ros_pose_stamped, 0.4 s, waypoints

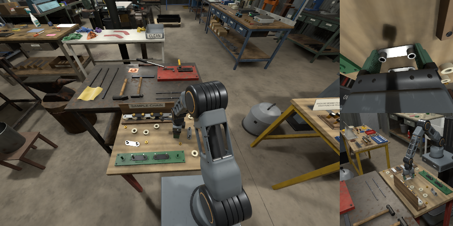R 477 94 20, 0 0 -100, 99 -16 0, 80. Base. Camera 18 163 724, 66 -3 -75, -5 -100 0
pose: {position: {x: 0.4771, y: 0.0943, z: 0.0200}, orientation: {x: -0.763, y: -0.647, z: 0.001, w: 0.000}}
gripper: {position: 0.0799}
base: {forward: 0.0000, left: 0.0000, turn_left: 0.000}

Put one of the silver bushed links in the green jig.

pose: {position: {x: 0.4767, y: 0.0944, z: 0.0389}, orientation: {x: -0.765, y: -0.644, z: 0.001, w: 0.000}}
gripper: {position: 0.0686}
base: {forward: 0.0000, left: 0.0000, turn_left: -0.001}
